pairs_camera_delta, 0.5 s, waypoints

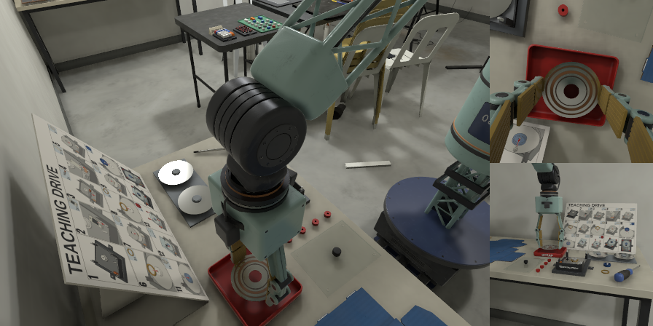R 20 207 551, 3 73 68, 62 52 -59, 93. Base. Camera 1360, -3 -73 -68

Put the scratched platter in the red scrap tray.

position x=-2 y=+16 z=+19 rotation rx=+0.0 ry=+0.4 rz=+0.3 grip=-10 | base forward=+0 left=+0 turn_left=+0.0
